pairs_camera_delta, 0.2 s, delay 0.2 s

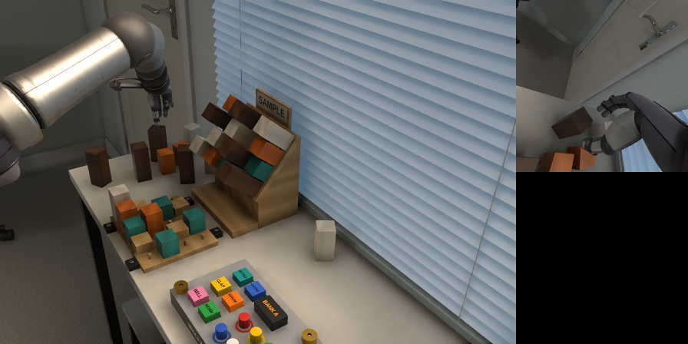R -251 -140 1290, 0 86 51, 3 -51 86, 49, tips 12 8 104, 20 70 105, 5 70 105, -8 34 55. Base. Camera 1390, 0 -86 -51

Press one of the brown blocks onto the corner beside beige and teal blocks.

position x=-12 y=+4 z=+8 rotation rx=-0.1 ry=+7.9 rz=+4.7 grip=+1 thumb thumb_x=+0 thumb_y=+0 thumb_z=+0 index index_x=+0 index_y=+0 index_z=+0 middle middle_x=+0 middle_y=+0 middle_z=+0 ring ring_x=+0 ring_y=+0 ring_z=+0 | base forward=+0 left=+0 turn_left=+0.0
